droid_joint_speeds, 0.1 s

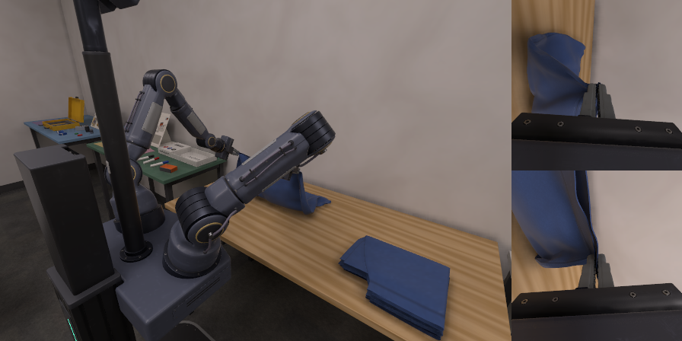R joints 21 46 42 108 43 -48 17, 636 -143 1037, 88 0 -48, 48 0 88, 4. L joints -22 37 -30 108 -2 -24 88, 636 217 1037, 88 0 -48, 48 0 88, 3. Torso joints 562. Base. Camera -277 -639 1458, 72 57 -38, 63 -78 2

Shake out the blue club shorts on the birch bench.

[0.14, 0.04, -0.04, 0.41, -0.15, -0.08, 0.24, 0.95, 0.07, 0.05, 0.03, 0.41, 0.01, -0.25, -0.04, 0.95, 0.000, 0.000, 0.000, 0.00]
